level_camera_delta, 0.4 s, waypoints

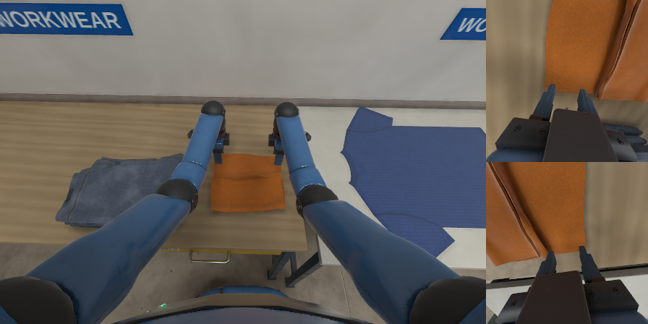R 140 728 536, -1 100 -6, 3 6 100, 46. L -96 727 542, 0 100 -6, -2 -6 -100, 45. Base. Head 0 55. Camera 1585, 0 82 57, 100 0 0

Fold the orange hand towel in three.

R499494523496499499500 L504494529496500501500 E501500
